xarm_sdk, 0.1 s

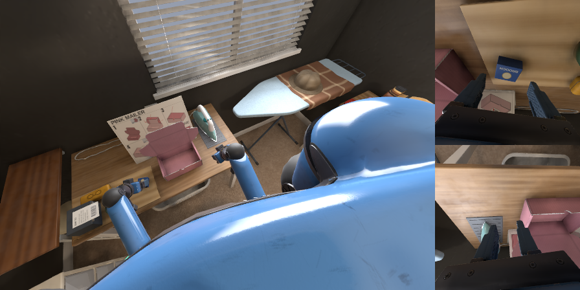R 415 -190 154, 49 12 -87, -23 97 0, 36. L 481 254 79, 49 -11 -86, 22 98 0, 80. Base. Camera 91 -30 861, 46 -23 -86, -44 -90 0
right.set_servo_cartesian([415.0, -189.9, 154.2, 179.9, 30.1, -166.8])
right.set_gripper_position(328)
left.set_servo_cartesian([481.4, 254.3, 79.3, 180.0, 30.3, 167.3])
left.set_gripper_position(723)
base.move(0.0, 0.0, 0.0)

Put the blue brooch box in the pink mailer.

left.set_servo_cartesian([495.1, 251.4, 56.1, 180.0, 30.3, 164.3])
